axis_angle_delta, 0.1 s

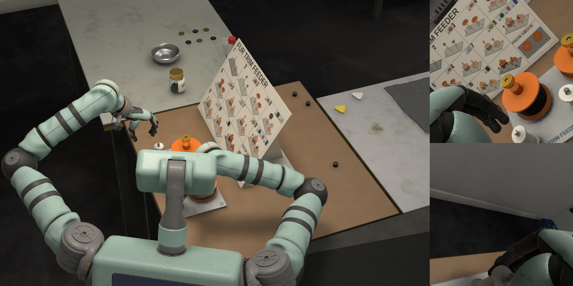R 476 55 71, 0 0 -100, 39 92 0, 13, tips 14 25 104, 18 50 105, 4 50 105. L 613 188 150, 0 0 -100, -63 78 0, 41, tips 13 -13 105, 18 -66 105, 4 -66 105. Base. Camera -739 -252 1428, 72 12 -68, 17 -99 0

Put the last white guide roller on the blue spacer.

right position: 0.0 0.0 0.0; rotation: -0.14 0.11 0.98 0.3; gripper: 0.0; thumb: 0.0 0.2 0.0; index: 0.0 -0.2 0.0; middle: 0.0 -0.1 0.0
left position: 0.0 0.0 0.0; rotation: 1.00 0.02 -0.01 0.1; thumb: 0.0 0.1 0.0; index: 0.0 0.0 0.0; middle: 0.0 0.0 0.0
base: 0.0 0.0 0.0
